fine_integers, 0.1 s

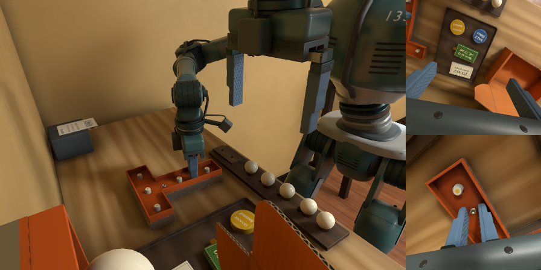R 459 -195 39, 0 0 -100, 49 87 0, 17. L 509 62 307, 0 0 -100, 0 100 0, 110. Base. Camera 784 272 452, -54 -70 -48, -78 63 -4
45909,-19526,3923,7863,30380,-28,1734,50930,6221,30734,-16,31414,-7,11000,0,0,0

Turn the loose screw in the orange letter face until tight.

45903,-19547,3904,167,31376,-17,1734,50933,6221,30732,-16,31414,-7,11000,-26,-6,1
